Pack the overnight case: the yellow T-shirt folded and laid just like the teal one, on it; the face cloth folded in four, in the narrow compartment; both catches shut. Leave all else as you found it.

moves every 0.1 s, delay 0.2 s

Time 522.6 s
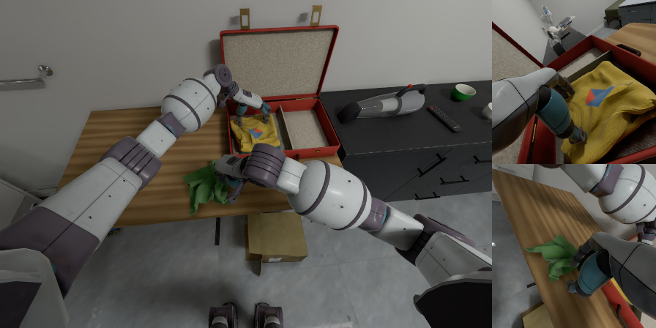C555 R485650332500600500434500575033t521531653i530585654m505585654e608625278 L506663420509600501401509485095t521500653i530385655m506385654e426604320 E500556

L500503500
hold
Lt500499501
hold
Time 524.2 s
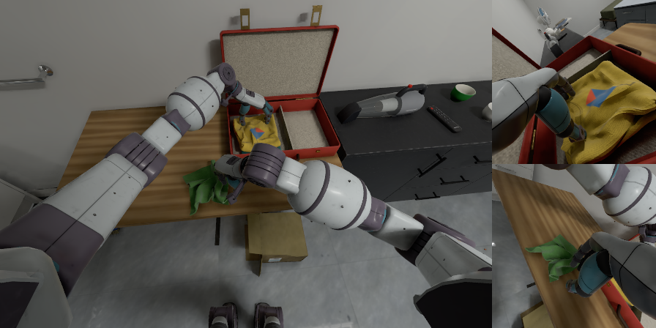C555 R485650332500600500434500575033t521531653i530585654m505585654e608625278 L509663421508600501401508490086t521496653i530390655m506389654e430602322 E500556

L503502501t500498500
L502502501i500499500
hold
Lt500498500
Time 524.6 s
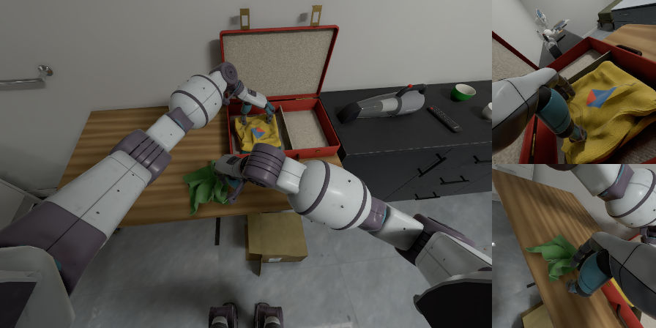C555 R485650332500600500434500575033t521531653i530585654m505585654e608625278 L510663421508600500401508492087t522498653i530390655m506390654e432601323 E500556

hold
L501501501
L501497500
L501492500e495497501
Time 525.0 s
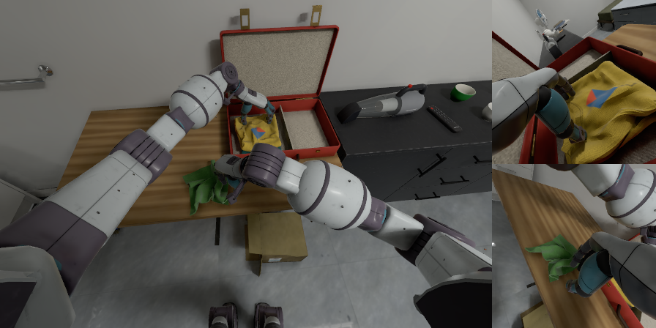C555 R485650332500600500434500575033t521531653i530585654m505585654e608625278 L511663422508600500401508492088t522498653i530390655m506390654e433601323 E500556

L500486500
L500482500
L500482499t499500500i500498500m500497500
L499483498500499500500t500503500i500495500m500494500
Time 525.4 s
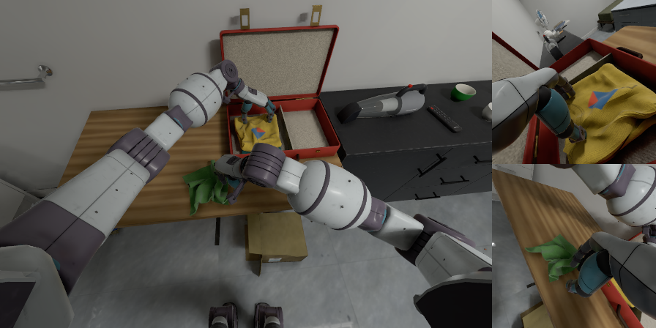C556 R485650332500600500434500575033t521531653i530585654m505585654e608625278 L511660421508600501401508492086t522497653i530390655m506390654e431600323 E500556

L499482498500498501500
L498483497
L498486497500499501500t500501500
L497489497499498500500
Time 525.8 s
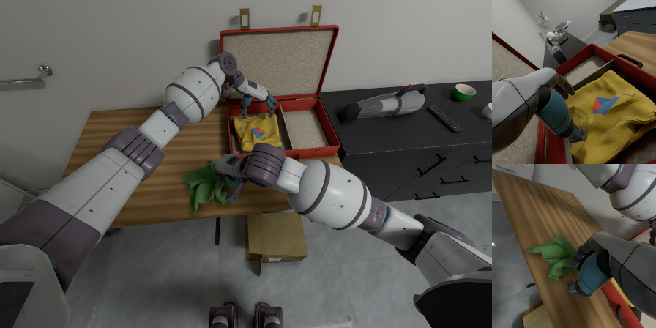C556 R485650332500600500434500575033t521531653i530585654m505585654e608625278 L511653421508600501401508491093t521498653i530386655m506385654e428599324 E500556

L499494498499499500500
hold
hold
hold
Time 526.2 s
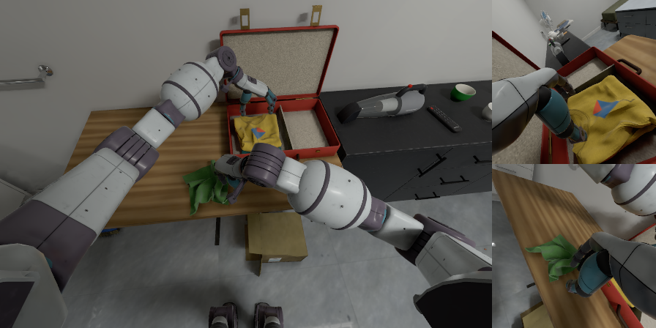C555 R485650332500600500434500575033t521531653i530585654m505585654e608625278 L510648420507600501401507489095t521500653i530385655m506385654e425599323 E500556

L494495494500498500500t500498500i500501500m500502500
L487490488500496501500t500495500i500504500m500506500
L481487484500495501500t500491500i500508500m500509500
L481486483500495501500t500489500i500510500m500511500
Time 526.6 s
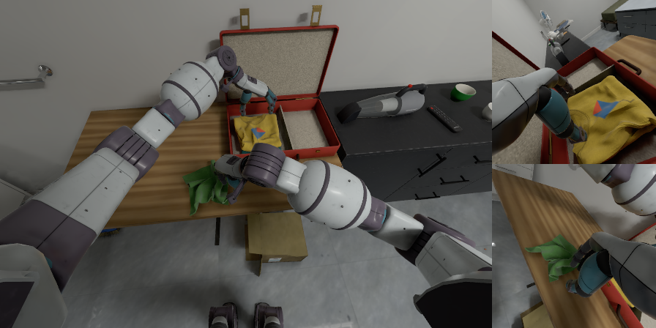C556 R485650332500600500434500575033t521531653i530585654m505585654e608625278 L509647419507600501401507488094t521499653i530385655m506385654e423599323 E500556

L479486481499494501500t500488500i500511500m500511500
L478486480499493501500t500489500i500511500m500511500e465503485
L476487478499493501500t500490500i500511500m500511500
L474490475499492501500t500491500i500511500m500511500
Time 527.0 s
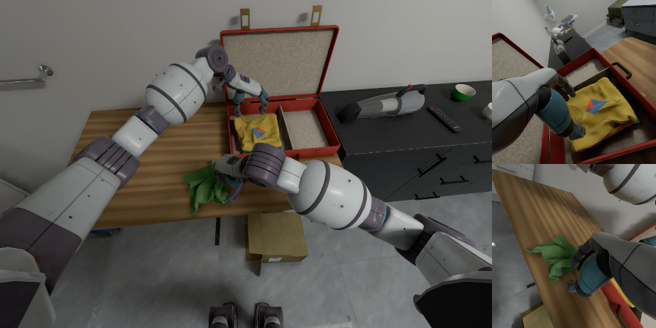C555 R485650332500600500434500575033t521531653i530585654m505585654e608625278 L501641412505600501402505480072t522488653i530396655m506397654e411602317 E500556

L473493473499492501500t500491500i500511500m500511500
L471497472499492501500t500491500i500506500m500505500
L470500471499491501500t500492500i500506500m500505500
L468501470499490500500t500499500m500501500
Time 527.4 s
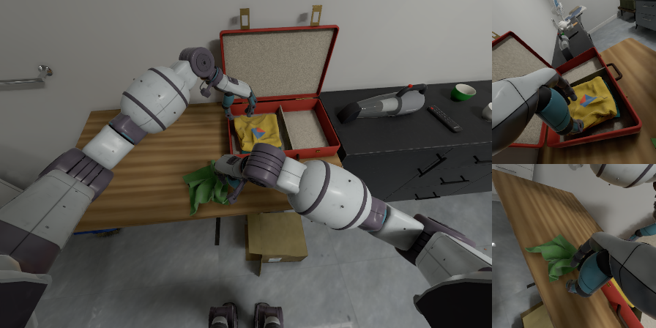C556 R485650332500600500434500575033t521531653i530585654m505585654e608625278 L491637402503600502405504469047t522477653i530409655m506410654e396604309 E500556

L466500468499490500500i500502500
L465500467499491501500t500499500i500501500m500501500
L465500466499491501500t500496499i500502499
L466501465499490501500t500499500i500501500
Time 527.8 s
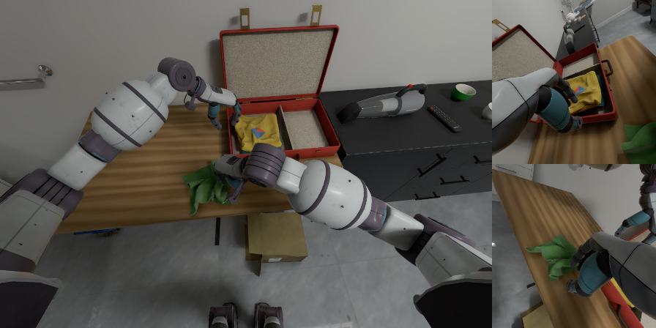C556 R485650332500600500434500575033t521531653i530585654m505585654e608625278 L478636389503600501410503456037t522472653i530415655m506414654e380606296 E500556

L466501465499490501500t500499500
L468500464499490501500i500499500
L470500464499490501500
L473501464499490500500
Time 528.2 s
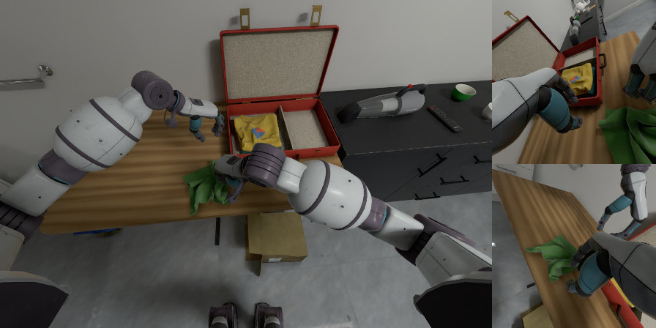C556 R485650332500600500434500575033t521531653i530585654m505585654e608625278 L463636375501600501417502444034t522470653i530416655m506415654e365604280 E500556

L476501464499490500500
L480501463499490501500
L483503464499490501500
L484506464499491500500
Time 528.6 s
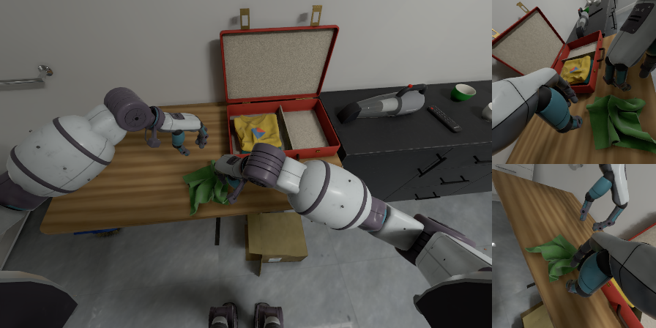C556 R485650332500600500434500575033t521531653i530585654m505585654e608625278 L452637360501600501426501432034t522470653i530415654m506415654e352599263 E500556

L486509465499491500500
L488511465500491500500
L490513467500492500500
L491514467499492501500
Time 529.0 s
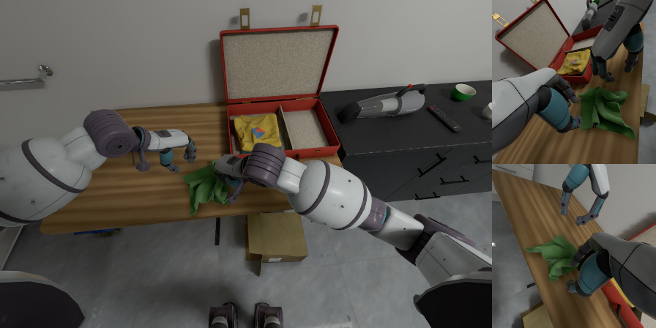C556 R485650332500600500434500575033t521531653i530585654m505585654e608625278 L445639345500600500437500423034t522470653i530415654m506415654e343592249 E500556

L493513470499493501500
L495512472500493500500
L495511475500494500500
L496510478500495500500
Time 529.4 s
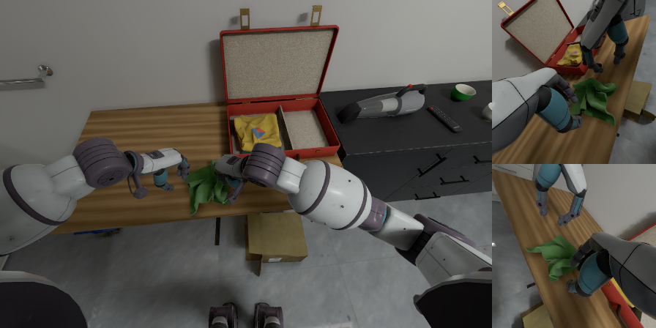C555 R485650332500600500434500575033t521531653i530585654m505585654e608625278 L441644331500600500446500416034t522470653i530415654m506415654e338586237 E500556

L498506487
hold
hold
hold
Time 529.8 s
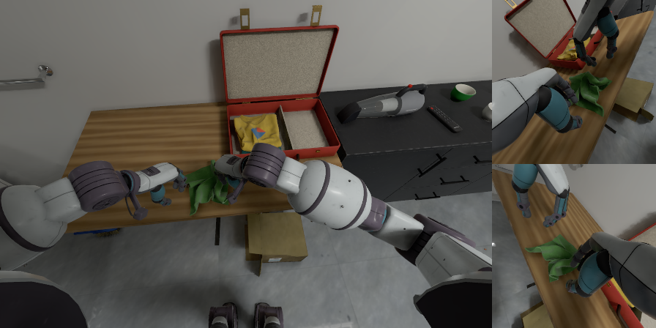C555 R485650332500600500434500575033t521531653i530585654m505585654e608625278 L440648323500600500452501412034t522470653i530415654m506415654e335583230 E500556

hold
R498499505500501500500i500501500m500501500 L499500506500497500500i500499500
R497497510500502500500 L499501512500495500500
R496497515500503500500 L499501518500493500500
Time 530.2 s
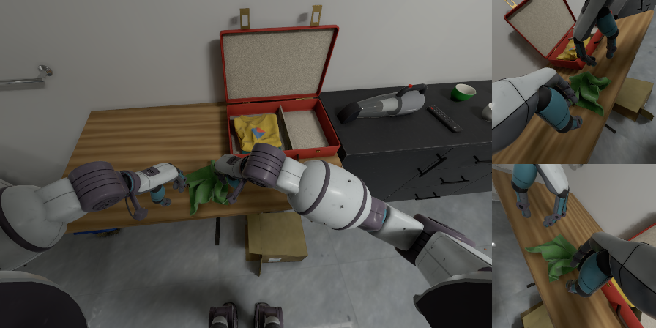C556 R485650332500600500434500575033t521531653i530585654m505585654e608625278 L440648323500600500452500412034t522470653i530415654m506415654e335583230 E500556

R496497517500504500500 L498502522500492501500
R496498519500505500500 L498503524500491500500
R495498520501505500500 L498503524500490500500
R494499522501505500500 L498504524500490500500
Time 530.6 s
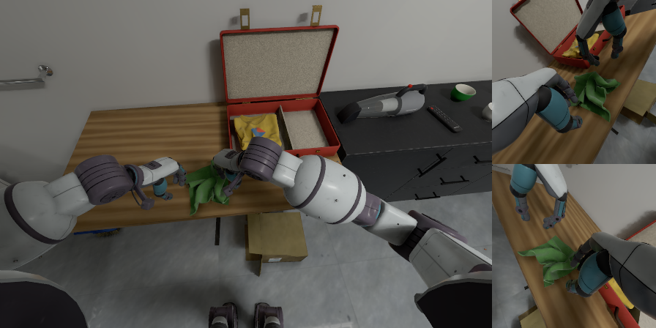C556 R484649338500600499437500577034t521531653i530586654m505586654e605626281 L439648329500600500460500408035t522470653i530414654m506415654e339590232 E500556

R493499522500504500500e488498512 L499505524501490501500
R493500522500504500500e487498512 L499507524501489501500
R494502522501505500500e487499510 L500507524500489501500
R493505520501505500500 L501509522500489500500
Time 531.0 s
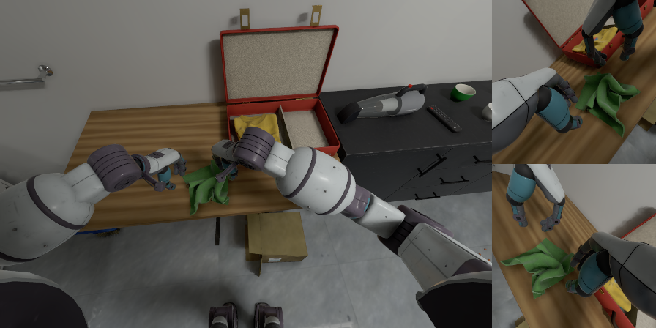C555 R481648347500600499442500582034t521531653i530586654m505586654e600626285 L438650339501600500474500404035t522469653i530414654m506415654e345600237 E500556

R493505520500504500500 L501509520501490500500
R494506518500504500500 L501511517501491500500
R494506516501504500500 L501510516501492501500
R495506514501503500500 L501510514500493501500
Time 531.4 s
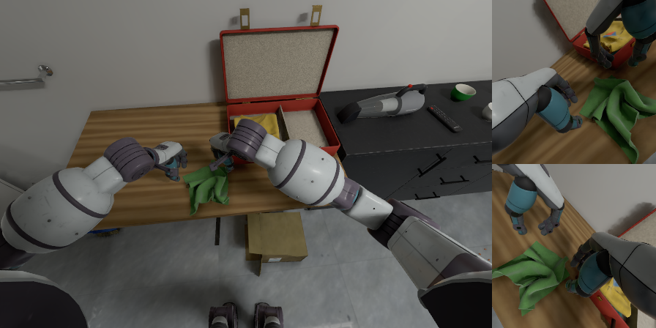C556 R478650355500600499447501585034t521531653i530586654m505586654e594626289 L438653349501600499489499401035t522469653i530414654m506415654e353610241 E500556

R496505511501503500500 L501508510500494501500
R498503507 L501505506501496500500
hold
hold
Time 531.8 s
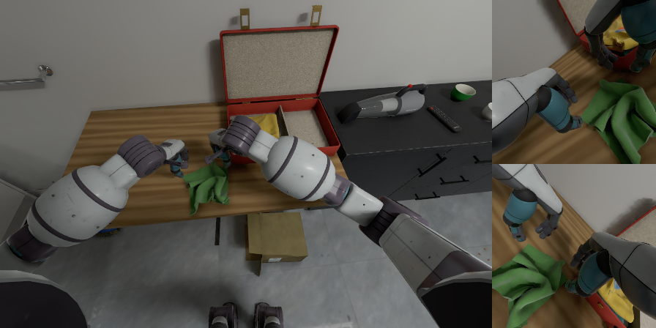C556 R476652361500600500452500588034t521531653i530586654m505586654e590627290 L439658354500600499499499400035t522469653i530414654m506415654e359616244 E500556

hold
R499504503 L501503501
R498508506 L501506503500501500500
R497511507499501500500 L502508504
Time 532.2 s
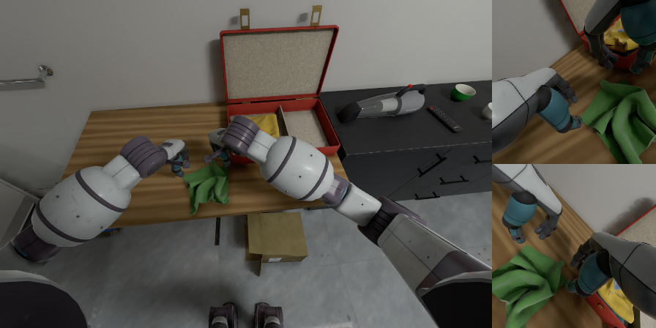C555 R476652362500600500452500588034t521531653i530586654m505586654e589627290 L439658355500600500501500400035t522469653i530414654m506415654e360617244 E500556

R496512506500502500500 L502509504500501500500
R496513506500502500500 L503511504500501500500
R497515504 L502511503500502500500
R498516503500501500500 L502511502
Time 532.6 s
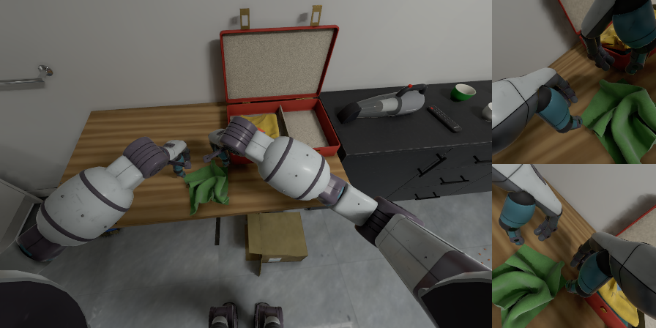C556 R475657365500600500454500589034t521531653i530586654m505586654e587628290 L439661356500600500500500400035t522469653i530414654m506415654e361618244 E500556

R499518500 L501513502500501500500
R500517499 L502513501e501501500
R501517498 L501512500
R501515498 L500511499
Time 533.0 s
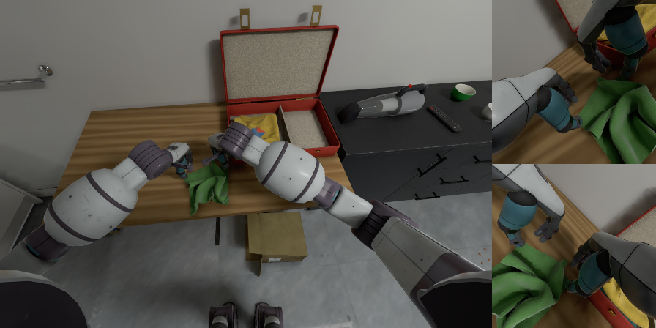C556 R474663366500600499455501589034t521531653i530586654m505586654e586630289 L440666358500600500498500400035t522469653i530414654m506415654e363620244 E500556

R500515497e502503495 L501511498
R500512497e502502496 L501509499
R500510497e502502496 L500508499
R500506499 L500505499
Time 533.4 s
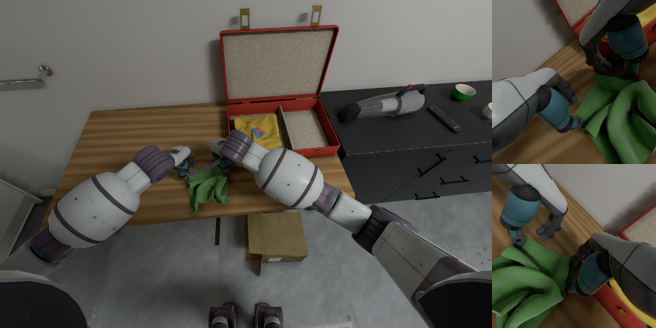C556 R474670365500600499455501589034t521531653i530586654m505586654e586631286 L441671357500600500497500400035t522469653i530414654m506415654e363620244 E500556

hold
hold
R500502500 Lt500501500
Rt500498501
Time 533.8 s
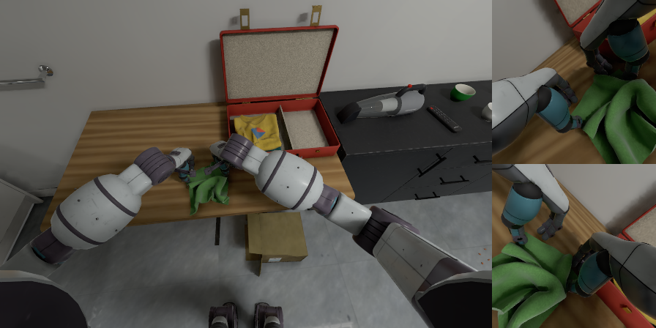C555 R474672365500600499455501589034t521531653i530586654m505586654e586631286 L441672357500600500497500400034t521469653i530414654m506415654e363621244 E500556

Rt500500501i500499500m500499500 Lt500499500i500501500m500501500
Rt500503500i500496500m500495500 Lt500496500i500504500m500505500
R500503500t500504500
Rt500505500i500496500m500495500 L500503501i500504500m500505500
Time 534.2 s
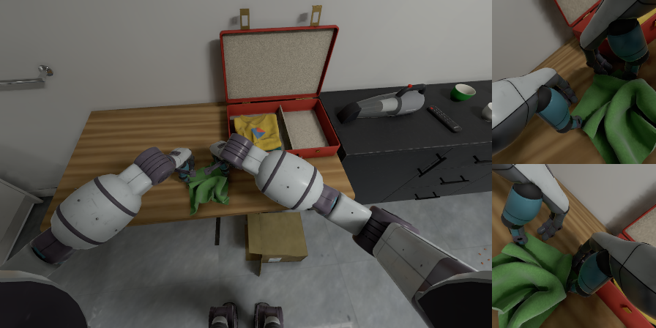C555 R474672364500600499455501589034t521532653i530585654m505586654e586631286 L441672357500600500497500400034t521468653i530414654m506415654e363621244 E500556

Ri500496500m500495500 Lt500496500i500504500m500505500
Rt501505500i500496500m500495500 Li500504500m500505500
Rt501500500i500496500m500495500 L499503501t500496500i500504500m500505500
Ri500496500m500495500 Lt500495500i500504500m500505500
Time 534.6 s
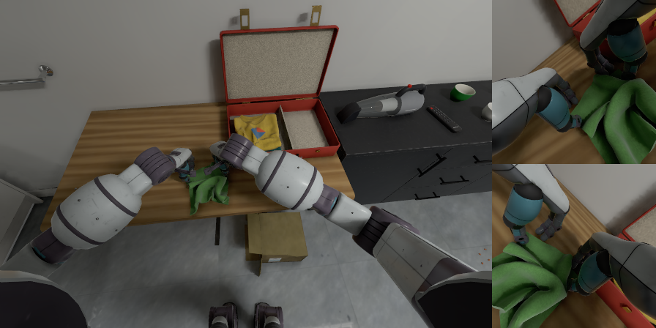C555 R474672364500600499455501589026t521534653i530581654m505579654e586632286 L441672357500600500497500400026t521467653i530419654m506421654e363621244 E500556

Ri500496500m500495500 Lt500495500i500504500m500505500
Ri500496500m500495500 Lt500494500i500504500m500505500
R500503501i500495500m500495500 Lt501494500i500505500m500505500
Ri500495500m500495500 Lt501496500i500505500m500505500
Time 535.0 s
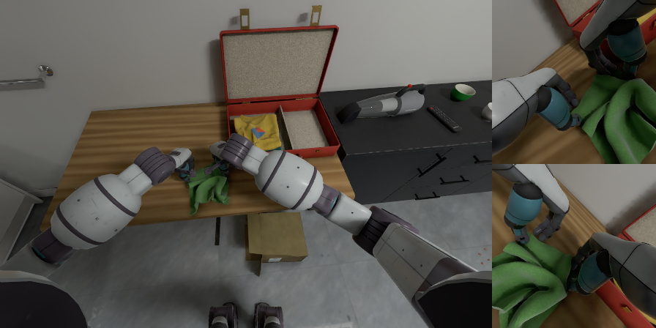C555 R474672364500600499455501589021t521534653i530576654m505573654e586631286 L441672357500600499497499400018t521464654i530424654m506427654e363621244 E500556

Ri500495500m500495500 Lt501499499i500505500m500505500
Ri500495500m500495500 Li500505500m500505500
Ri500495500m500495500 Li500505500m500505500
Ri500495500m500495500 Li500505500m500505500
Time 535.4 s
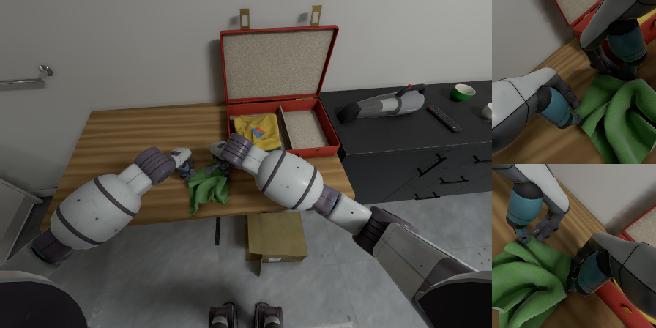C555 R474672364500600499455501589015t521534653i530571655m505567655e586631286 L441672357500600499497499400010t521461654i530430655m506433655e363621244 E500556

Ri500494500 Lt500499500i500506500
Ri500494500 Li500506499
Rt501507499i500497498m500498499 Lt501495499i500503498m500501499
Rt501513498i500495498m501497499 Lt501489498i500505497m500503498
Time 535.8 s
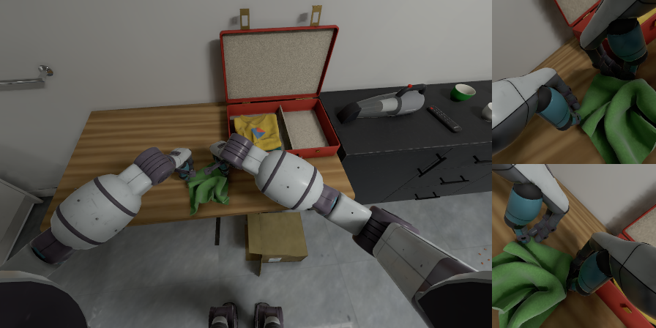C555 R474672364500600499455501589010t521534653i530565655m505561655e586631286 L441672357500600500497500400005t521462653i530435655m506439655e363621244 E500556

Rt502518496i500494497m501495498 Lt502484496i499506497m500505497
Rt501516496i500493497
Ri499493497
Rm500497498 Lt501487497i500508498m501503499
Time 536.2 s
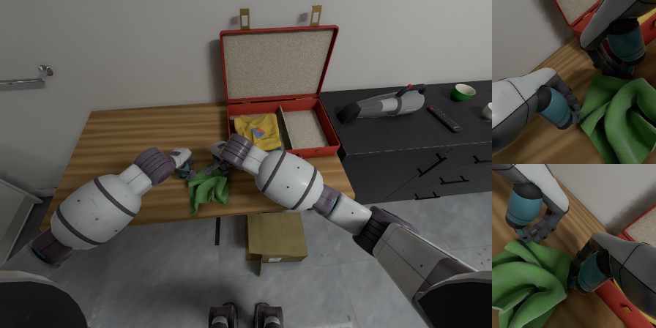C555 R474672364500600499455501589000t521540653i530561654m506559654e586631286 L441672357500600500497500400000t521458652i530438653m506441653e363621244 E500556

Li500508497
hold
Lt501487496i500509496
Li500508497
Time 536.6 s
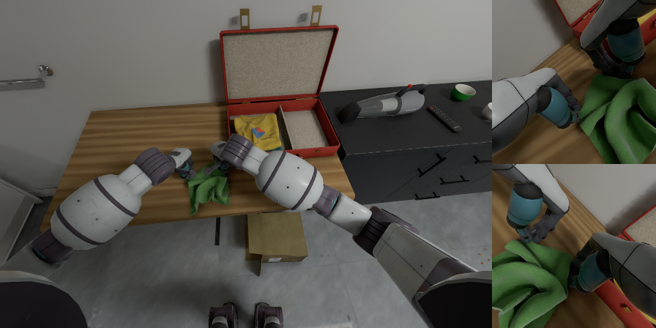C555 R474672364500600499455501589000t521541653i529561653m506558654e586632286 L441672357500600500497500400000t521457653i529439654m506441654e363621243 E500556

hold
hold
hold
hold
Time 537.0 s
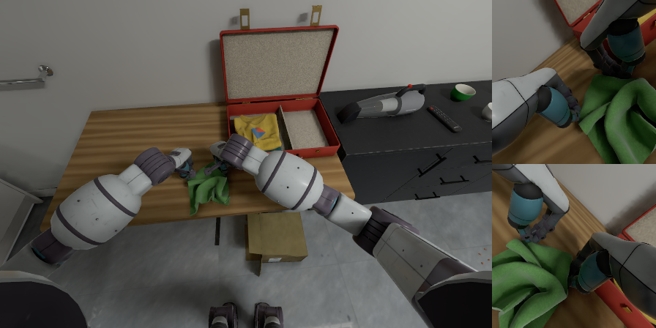C555 R474672364500600499455501589000t521541653i529561653m506558653e586632286 L441672357500600500497500400000t522455652i530443653m506440654e363621243 E500556

hold
hold
hold
hold
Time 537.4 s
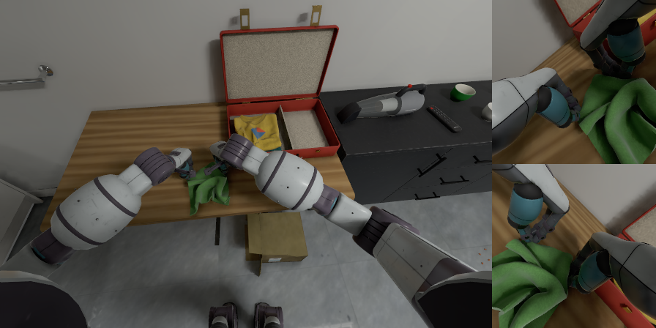C555 R474672364500600499455501589000t521541653i529561653m506558653e586632286 L441672357500600500497500400000t521455652i530442653m506440654e363621243 E500556

hold
Rt502513497
hold
Ri500492497
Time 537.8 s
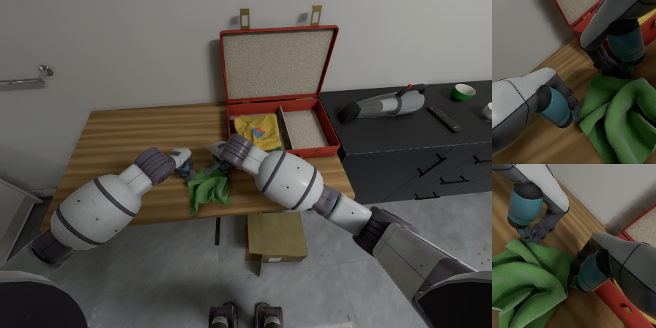C555 R474672364500600499455501589000t521541653i529561653m506558653e586632286 L441672357500600500497500400000t521455652i530442653m506440654e363621243 E500556

Rt502514496
R500502501 L500502501
R499499501501501500500 L498498501500501500500
R499496500 L496494501
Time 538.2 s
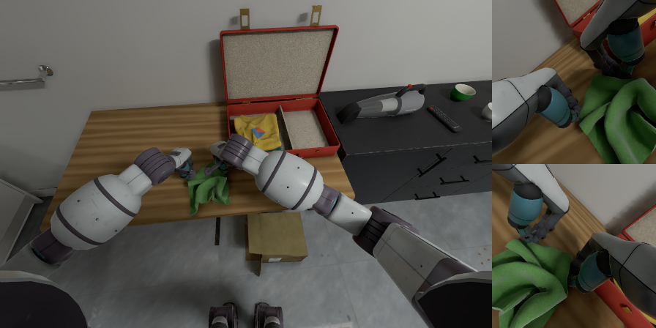C555 R474672364500600499455501589000t521541653i530561654m506559654e586632286 L441672357500600500497500400000t521455652i530442653m506440654e363621243 E500556

R497492500 L494490502500501500500
R497489500500501500500 L493488502500501500500
R496488499500502500500 L491487502500502500500
R495489499500502500500 L489488502
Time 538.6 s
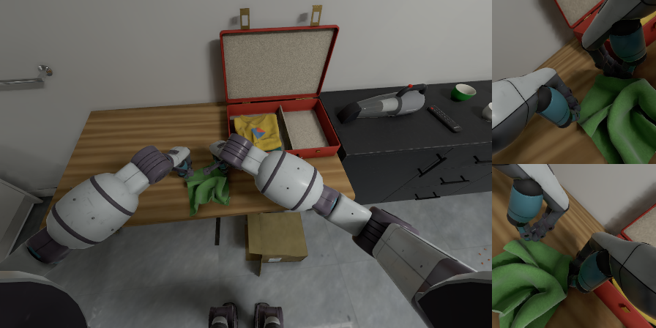C556 R474670364500600500456500590000t521541653i530561654m506558653e586632285 L439670357500600500496500400000t521455652i530442653m506440654e362619243 E500556

R493488500500502500500 L487487503500501500500
R492488501500502500500 L486487503500501500500
R491488501500503500500 L485488503
R491489501 L484490503499502500500
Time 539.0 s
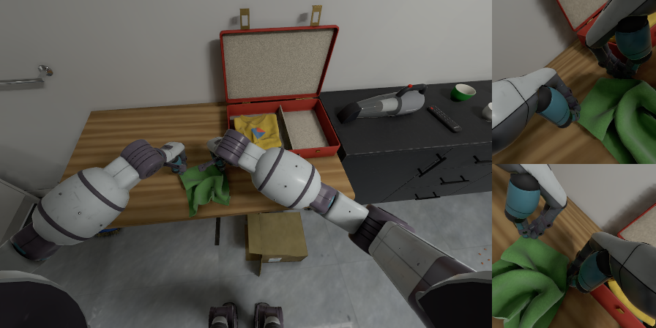C555 R472665364500600500458500591000t521541653i530561654m506558653e583632287 L435664358500600500494500400000t521455652i530442653m506440654e358615244 E500556

R489490502500502500500 L483490504
R489491503500502500500 L483491504500501500500
R489492503500503500500e488497509 L483493504500501500500
R490492503e489497509 L484495503
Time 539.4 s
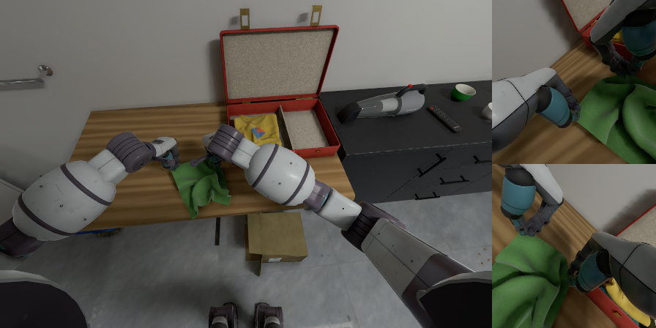C555 R468660365500600500461500592000t521541653i530561654m506558653e579632289 L429660360500600500492500400000t521455652i530442653m506440654e353609244 E500556

R490493502500501499500 L485495504500501500500
R492496502500501500500 L488498503
R495497502500501500500 L492498502
hold
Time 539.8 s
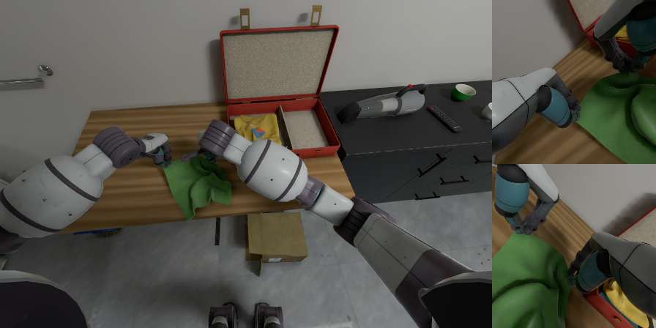C556 R464657366500600500464500593000t521541653i530561654m506558653e574631292 L422657361500600500491500400000t521455652i530442653m506440654e349604243 E500556

hold
hold
hold
R498495500 L498495501500501500500
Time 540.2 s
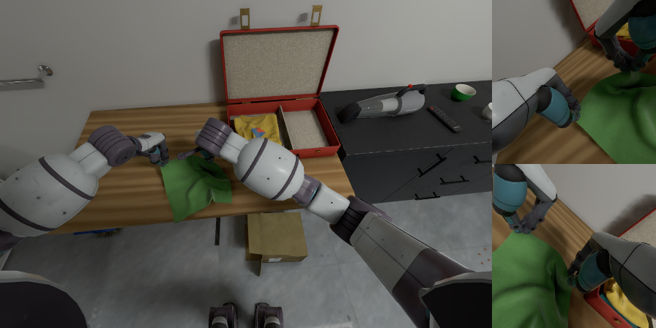C556 R462656366500600500465500594000t521541653i530561654m506558653e572631293 L420656362500600500491500400000t521455652i530442653m506440654e348603243 E500556

R497490501500499500500 L496490501500502500500
R495486503500498500500 L494486502500503500500
R495486504 L493487503500503500500
R494485504499498500500 L492485505500503500500
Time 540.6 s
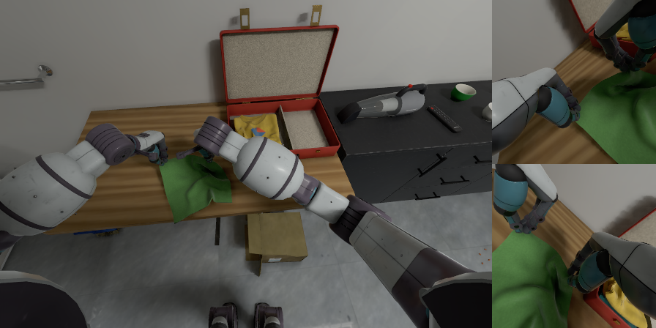C556 R462654366500600500464500593000t521541653i530561654m506558653e572630294 L419654362500600500489500401000t521455652i530442653m506440654e347601243 E500556

R494484505500498500500 L492484506500503499500
R494483507500498500500 L492483507500504499500
R493484508500497500500 L492484507499504500500
R494485510500497500500 L493485509499504500500
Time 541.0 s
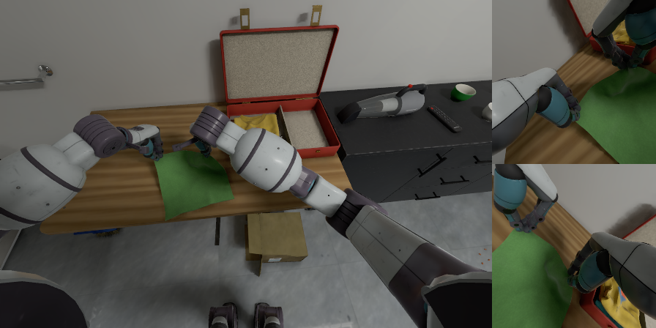C556 R459648368500600500462500592000t521541653i530561654m506558653e569628297 L416648364500600500485500401000t521455652i530442653m506440654e344597244 E500556

R495485511500498500500 L492485511500504500500
R495486512500498500500e496489513 L492486512500504500500
R494487514500497500500 L492487513500504500500
R494487517500496500500 L493488515500504499500
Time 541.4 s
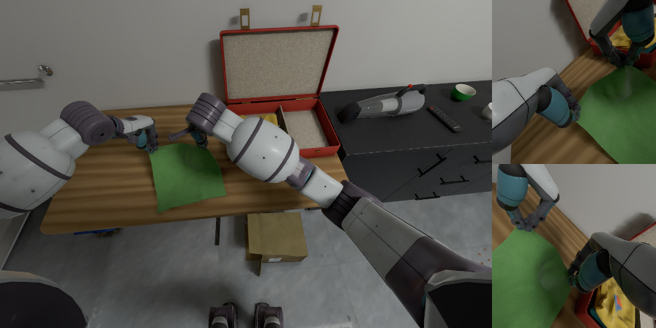C556 R457641372500600500458500591000t521541653i530561654m506558653e567625302 L413642367500600500479500402000t521455652i530442653m506440654e342592247 E500556

R494488519500496501500 L493488518500504499500
R494488522500496501500 L493489522500505500500
R495491524500497500500 L493490524500505500500
R496493525500497500500 L494493524500504500500
